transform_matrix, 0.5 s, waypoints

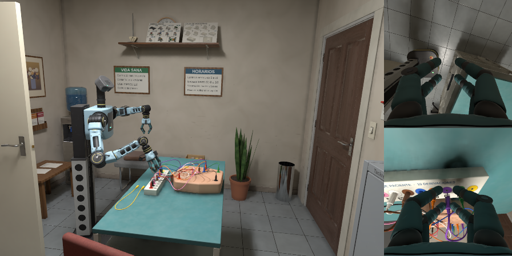R 490 -323 79, 46 -7 -88, 26 96 6, 17, tips 18 -17 131, 19 16 131, -19 11 131, -19 -11 131. L 372 319 206, 0 10 -100, 100 -1 0, 24, tips 19 20 131, 19 -20 131, -19 -20 131, -19 21 132. Base. Camera 528 -1973 693, 12 97 -19, 99 -11 2
right matrix: -0.848 0.260 0.462 0.490 0.256 0.964 -0.074 -0.323 -0.465 0.055 -0.884 0.079; gripper: 0.017; thumb: 0.018 -0.017 0.131; index: 0.019 0.016 0.131; middle: -0.019 0.011 0.131; ring: -0.019 -0.011 0.131
left matrix: 0.007 1.000 0.003 0.372 0.995 -0.007 0.097 0.319 0.097 0.002 -0.995 0.206; gripper: 0.024; thumb: 0.019 0.020 0.131; index: 0.019 -0.020 0.131; middle: -0.019 -0.020 0.131; ring: -0.019 0.021 0.132
base: 0.000 0.000 0.000

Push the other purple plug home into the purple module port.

right matrix: -0.846 0.261 0.464 0.490 0.260 0.963 -0.067 -0.323 -0.465 0.064 -0.883 0.069; thumb: 0.018 -0.016 0.131; middle: -0.019 -0.003 0.125; ring: -0.019 0.003 0.125
left matrix: 0.007 1.000 0.003 0.372 0.995 -0.007 0.098 0.319 0.098 0.002 -0.995 0.206; ring: -0.019 0.020 0.132
